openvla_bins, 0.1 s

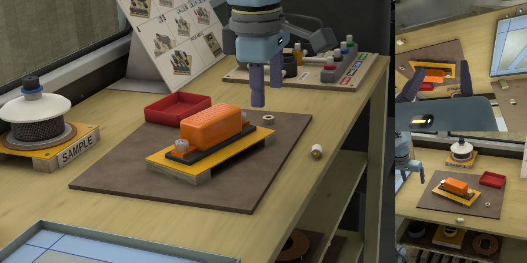R 81 -46 843, 6 92 38, -39 37 -84, 72. Camera 1331, -6 -92 -38

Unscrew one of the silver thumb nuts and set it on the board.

129 124 142 127 116 123 255
